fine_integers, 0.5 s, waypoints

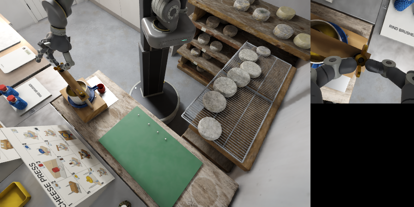R 156 -609 229, 23 -40 -89, -69 -71 13, 13, tips 0 -21 158, 30 98 175, 0 15 160, -30 100 175. Base. Camera 827 -331 856, -44 19 -88, 31 95 5
15612,-60878,22871,26077,-10107,5363,1259,0,-2108,15809,3034,9835,17487,0,1481,16037,-3034,9957,17477,0,0,0

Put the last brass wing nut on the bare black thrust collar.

15603,-60930,23460,26113,-10068,5427,1521,0,-2315,15822,3034,9539,17594,0,1671,16067,-3034,9934,17490,0,-1,-2
